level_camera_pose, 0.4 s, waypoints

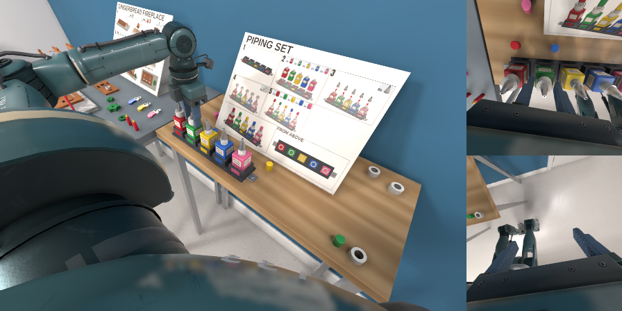R 415 194 -106, 0 100 0, 75 0 -67, 110. L -118 346 487, 0 100 1, 63 1 -78, 39. Base. Camera 436, 0 72 70, 100 0 0
R604548224500600500575500433110 L471587372500600501563501422039 B500500500

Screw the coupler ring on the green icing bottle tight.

R604549224 L471587372500600501566501425039
